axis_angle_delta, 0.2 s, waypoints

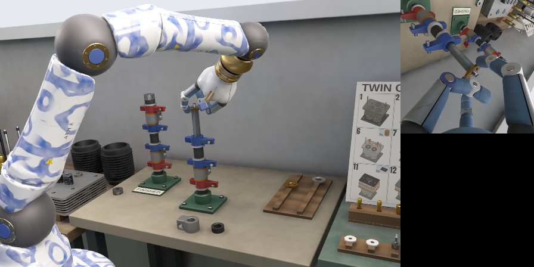R 504 -19 1038, 8 74 -66, 4 66 75, 38, tips 0 28 102, 21 12 147, -26 12 148. Base. Camera -173 -727 1268, 66 69 -28, 70 -71 -9

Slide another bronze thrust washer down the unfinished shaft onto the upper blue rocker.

position: 0.0 0.0 -0.4; rotation: -0.31 0.95 0.00 0.5; gripper: 2.3; thumb: 0.0 0.1 0.1; index: -0.7 -0.1 -0.2; middle: 0.7 -0.1 -0.2
base: 0.0 0.0 0.0
